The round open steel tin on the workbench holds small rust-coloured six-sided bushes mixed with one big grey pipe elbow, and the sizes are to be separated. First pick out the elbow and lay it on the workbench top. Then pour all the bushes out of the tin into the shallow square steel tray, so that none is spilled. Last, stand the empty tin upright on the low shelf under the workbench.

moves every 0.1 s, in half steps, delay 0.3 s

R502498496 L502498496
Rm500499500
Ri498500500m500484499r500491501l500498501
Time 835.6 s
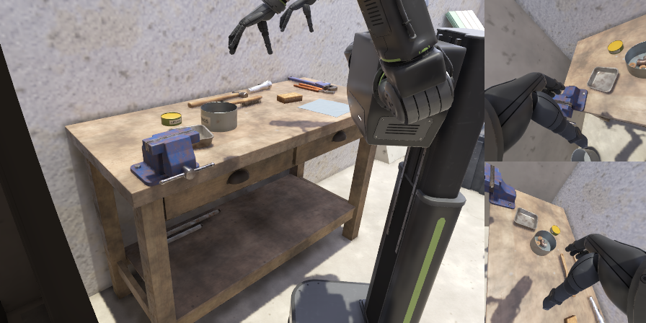C528 R548531558500600499400500509081t513490603i518589604m503590605r489590602l476588586e641512558 L507538482500600500600500491081t513510603i518411604m503410605r489410602l476412586e546478406

Ri496500500m500463488r500464495l502480506
Ri496500500m501454468r502447472l505455497 L502500499
Ri497500500m502466464r502458456l506449473
Rm501485474r502482464l503469461
Rm501496489l502491469
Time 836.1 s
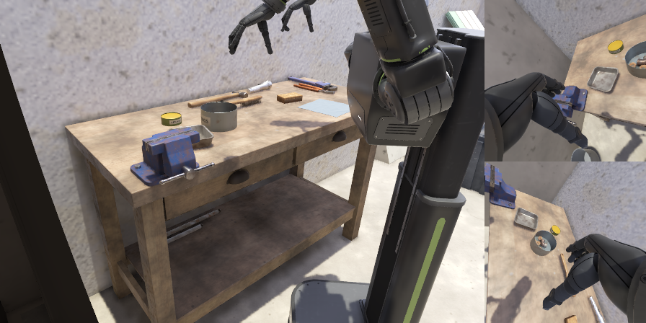C528 R548531557500600499400500509068t513490603i514589604m504551591r489551595l479564591e641512558 L507538481500600500600500491081t513510603i518411604m503410605r489410602l476412586e546478406

Rm500499494l500500489
Rr500500496l500501496
R493508500498498501500t500506501i500495501
R479520503497496502500t500511501i500489501
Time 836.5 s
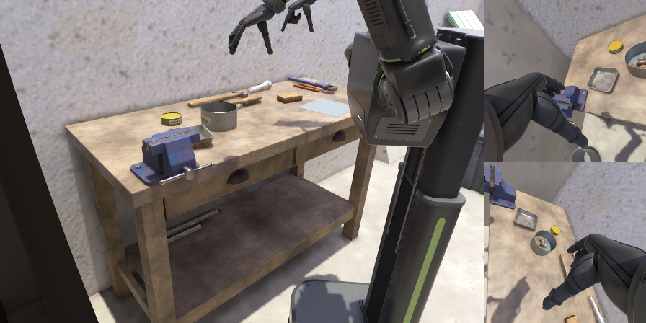C528 R548531558500600499400500509061t513489603i513589604m505536565r491533559l482532552e641512558 L507538482500600500600500491081t513510603i518411604m503410605r489410602l476412586e546478406

R457538507495492503500t500512501i500487501
R439552511491488505500t500512500i500487500
R424566513490484506500t500512500i500487500
R412574512490484506500t500512500i500493500
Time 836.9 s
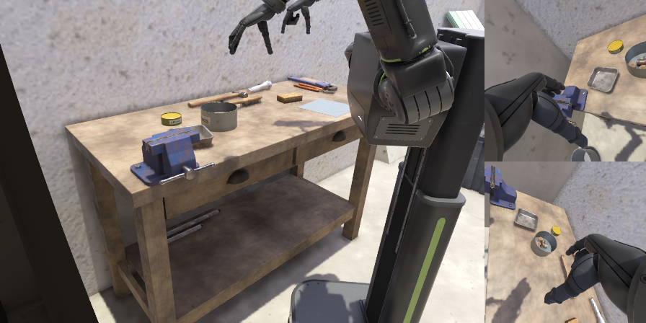C528 R545534558499600497400499507045t513500605i513578605m505536563r491533556l482533550e639513561 L507538482500600500600500491081t513510603i518411604m503410605r489410602l476412586e546478406

R405580512491484505500t501513499i501488499m500500498r500500499l501500499
R403582509491486505500t499500500i500498500m500500499l501500500
R402582507493486504500t499500500i500497500
R402582502496488505500i499502500 L502498496
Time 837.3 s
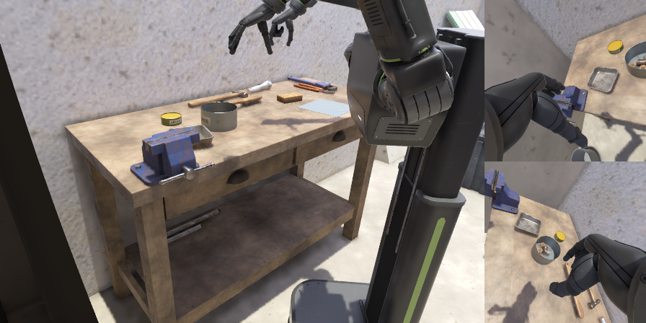C528 R530546561497600491400497498024t513514604i513565605m505536562r491533556l482533550e628517571 L507538482500600500600500491081t513510603i518411604m503410605r489410602l476412586e546478406

R401580501499490503500t500501500
R400580499502492503500
R400580496504492502500
R399580495505494501500
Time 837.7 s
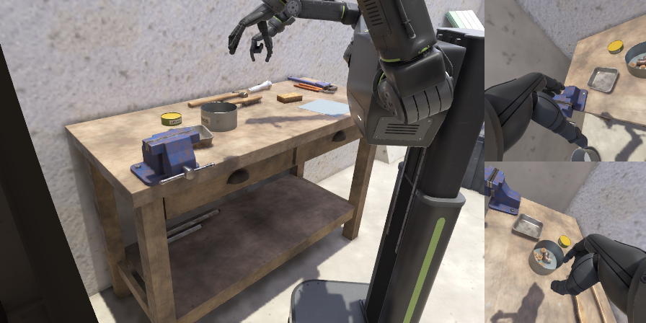C528 R513560562497599487401495490023t512514604i513563605m505536562r492533555l482533550e611525580 L507538482500600500600500491081t513510603i518411604m503410605r489410602l476412586e546478406

R402576491507498500500
R405572489511502498500
R412564485513504499500
R423556483515504498500
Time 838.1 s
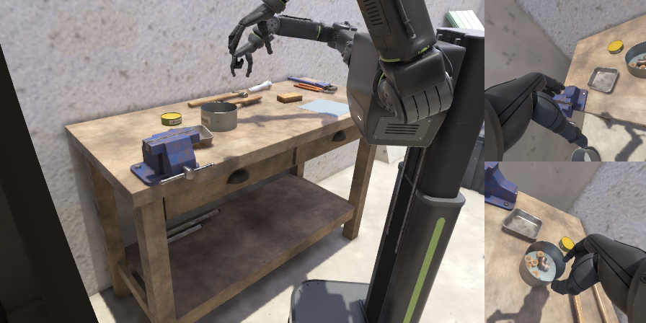C528 R495575562498599489401496486023t512514604i513564605m505536562r492533555l482533550e591546585 L506538482500600500600500491081t513510603i518411604m503410605r489410602l476412586e546478406

R437544484515504498500
R450534486512504497500e443526478
R468522489e462506487
R483512494504502500500
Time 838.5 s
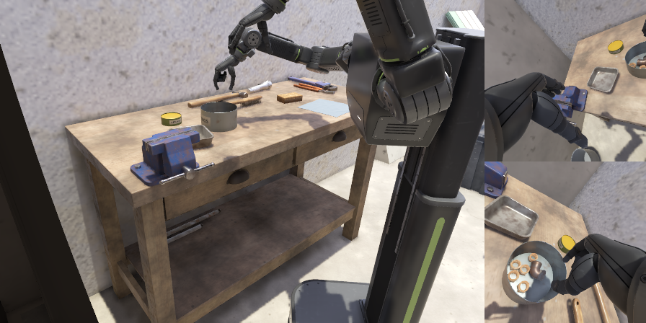C528 R481585560499600496401499487023t512514604i513564605m505536562r492533555l482533550e574563581 L506538482500600500600500491081t513510603i518411604m503410605r489410602l476412586e546478406

hold
R501498497
hold
hold
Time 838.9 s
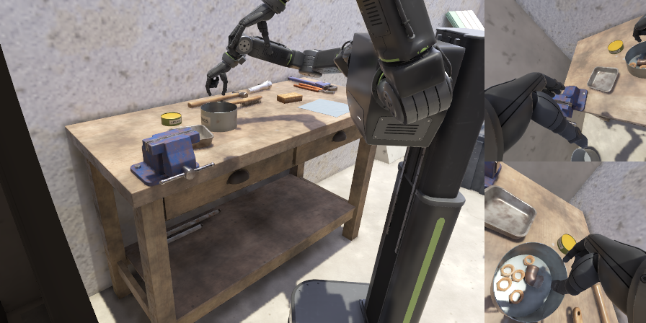C528 R477589559500600500401500488023t512514604i513564605m505536562r492533555l482533550e570564579 L507538482500600500600500491081t513510603i518411604m503410605r489410602l476412586e546478406

hold
hold
R505496497
hold
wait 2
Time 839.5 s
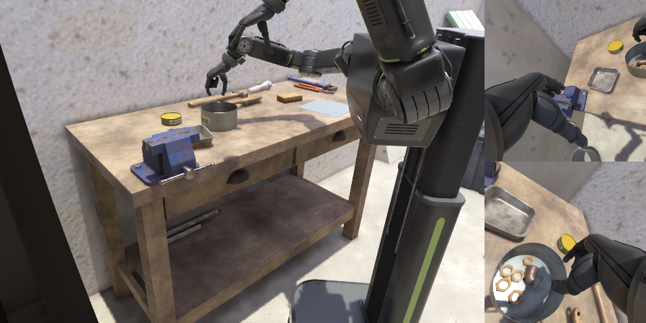C528 R477588559500600500401500488023t512514604i513564605m505536562r492533555l482533550e570564579 L506538482500600500600500491081t513510603i518411604m503410605r489410602l476412586e546478406

R501502497
R502516496
R504536495500502500500
R507558496
R507574496
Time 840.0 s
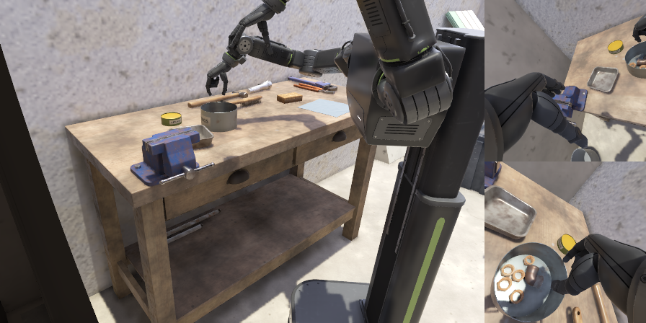C528 R477588559500600500401500488023t512514604i513564605m505536562r492533555l482533550e570564579 L507538482500600500600500491081t513510603i518411604m503410605r489410602l476412586e546478406

R505582497501502502500
R503580498
R503570498
R503558498
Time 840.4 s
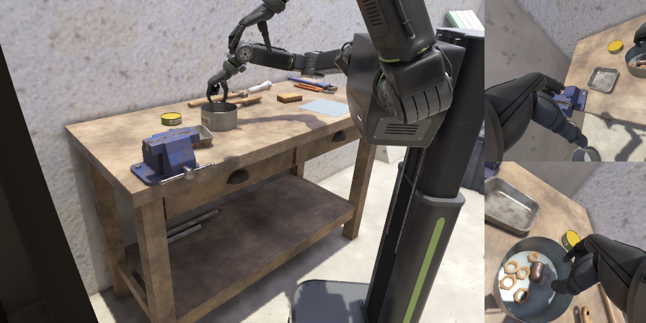C528 R478599558500600500401500489023t512514604i513564605m505536562r492533555l482533550e573567579 L507538482500600500600500491081t513510603i518411604m503410605r489410602l476412586e546478406

R502544499
R502532499
hold
hold
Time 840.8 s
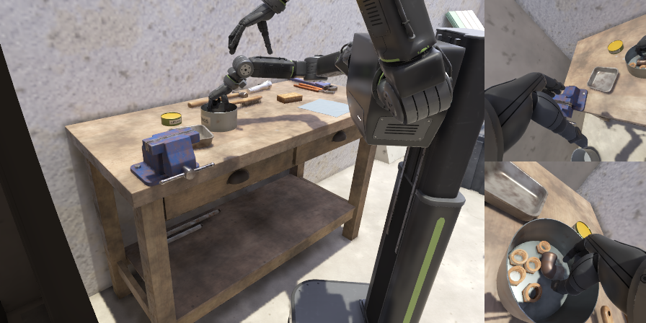C528 R478611558500600500401500490023t512514604i513564605m505536562r492533555l482533550e574570578 L506538482500600500600500491081t513510603i518411604m503410605r489410602l476412586e546478406

hold
R501498497
hold
Rt500503500i500498500
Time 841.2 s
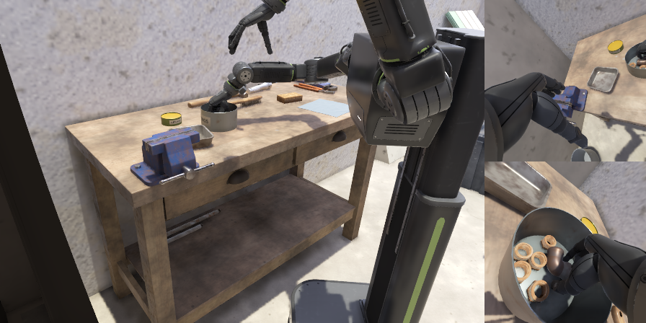C528 R478614558500600500401500490023t512514604i513564605m505536562r492533555l482533550e574571578 L507538482500600500600500491081t513510603i518411604m503410605r489410602l476412586e546478406

Rt500505500i500496500
Rt500505500
Rt500505500i500496500
Rt500504500i500496500
hold
Rt501511497i501489497m500500499r500501498l500500498
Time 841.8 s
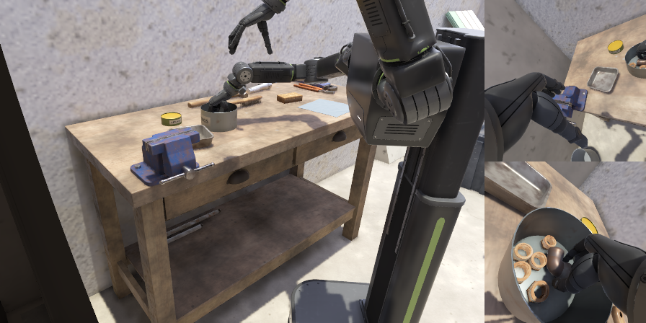C528 R477614558500600500401500490017t512519605i513561605m505536562r492533555l482533550e574571578 L507538482500600500600500491081t513510603i518411604m503410605r489410602l476412586e546478406

Rt502518495i503482495m501500497r500500497
R503496498t502519494i503481494
R503486498t501519494i502481494m500500497r500500498l501500498
R503470498m500500497r500500498
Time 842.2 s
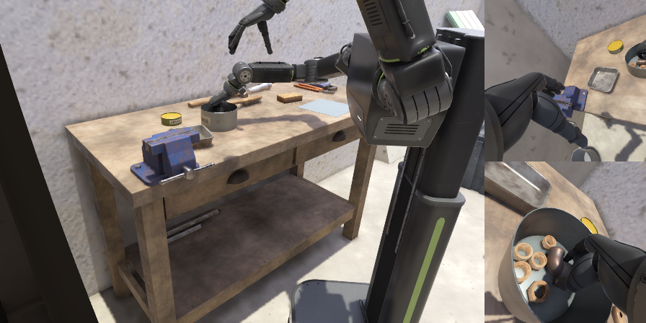C528 R477614558500600500401500490013t513522604i513558605m505536560r492534553l482533549e574571578 L507538482500600500600500491081t513510603i518411604m503410605r489410602l476412586e546478406

R501446497r500500498l501500498
R501428497t502519494m500500497r500500498l500500498
R502412496
R502404496m500500498r500500498l500500498
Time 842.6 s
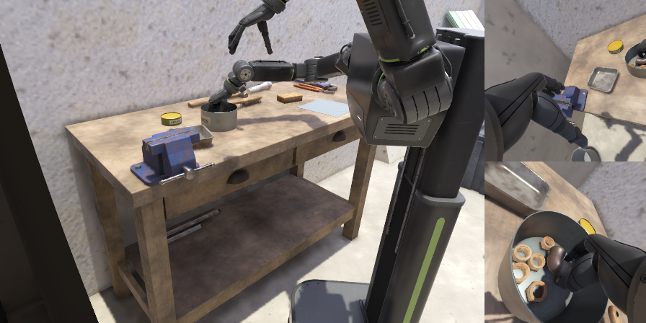C528 R478610559500600500401500490011t513523604i512557604m506536557r492533551l483533547e574570579 L506538482500600500600500491081t513510603i518411604m503410605r489410602l476412586e546478406

R503408498
R502422499
R502450499m500501499r500501499l500501499
R501474497
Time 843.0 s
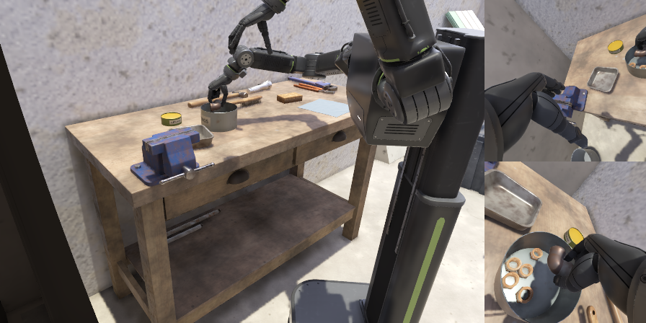C528 R478595558499600500401499490011t513523604i512557604m506536554r492533549l482533544e572566579 L507538482500600500600500491081t513510603i518411604m503410605r489410602l476412586e546478406

hold
hold
Rm500501499r500501499l500501499
R505498497
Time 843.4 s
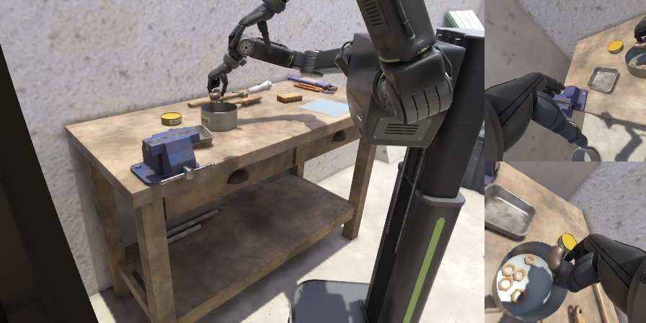C528 R478589558500600500401500490012t513523604i512557604m505537553r492534548l482534543e571564579 L506538482500600500600500491081t513510603i518411604m503410605r489410602l476412586e546478406

R521498499500496500500
R540496502500492500500
R568494504500484500500t501518494r499501500
R589494505500480500500
R606494507499476498500
R618496507499474498500
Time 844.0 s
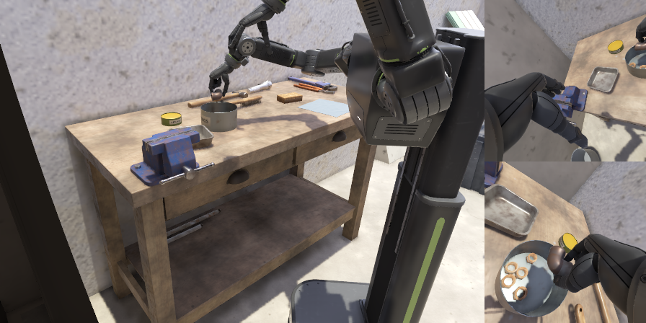C528 R481589559499600500401500487012t513523604i512557604m505538552r492535547l482535543e577561582 L506538482500600500600500491081t513510603i518411604m503410605r489410602l476412586e546478406

R621506508499472498500e608344499
R615522506499472498500
R590554507499480498500
R561582506499486498500
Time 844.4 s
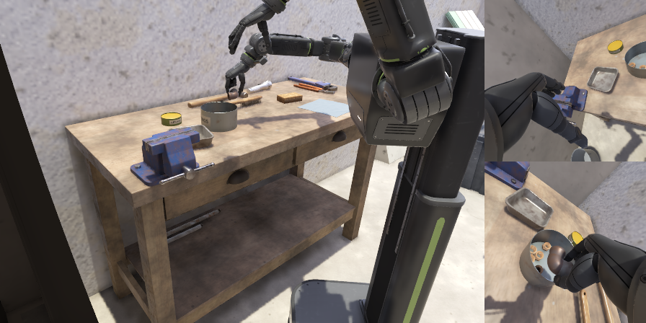C528 R499589560499600500404500473012t512523604i512557604m505538552r491536547l482535543e596540585 L507538482500600500600500491081t513510603i518411604m503410605r489410602l476412586e546478406

R533596504
R514592501
R506578499
R504564495
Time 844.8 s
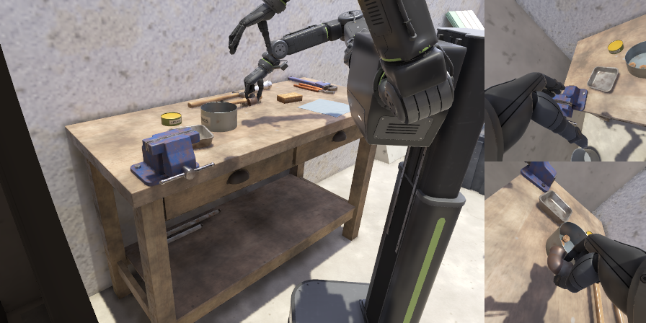C528 R513599561500600500408500462012t512523604i512557604m505538552r491536547l482535543e603530583 L507538481500600500600500491081t513510603i518411604m503410605r489410602l476412586e546478406

R502546496
R503532498
R503518498
hold
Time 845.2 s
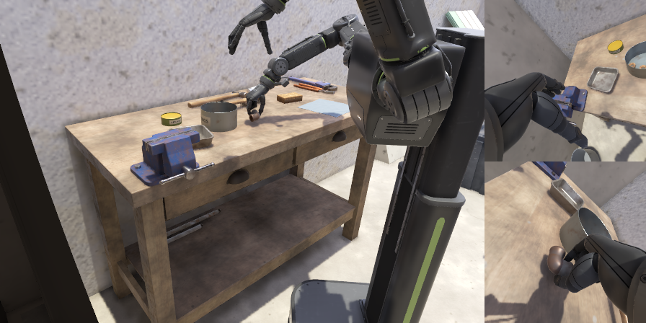C528 R514613561500600500408500461012t512523604i512557604m505538552r491536547l482535543e600535584 L506538482500600500600500491081t513510603i518411604m503410605r489410602l476412586e546478406

hold
hold
Rt501514496i503486496
Rt500505499i501495499
